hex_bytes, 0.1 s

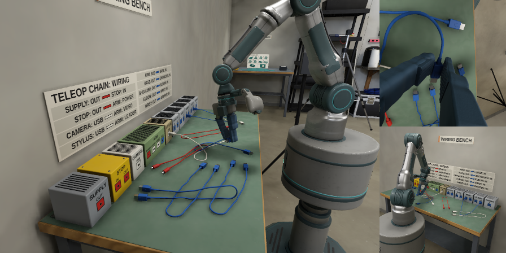R 169 340 809, 19 96 -20, 65 -28 -70, 15. Base. Camera 1239, 0 34 94, 100 0 0

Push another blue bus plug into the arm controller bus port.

7077117CB80E7739B2FF2800800800
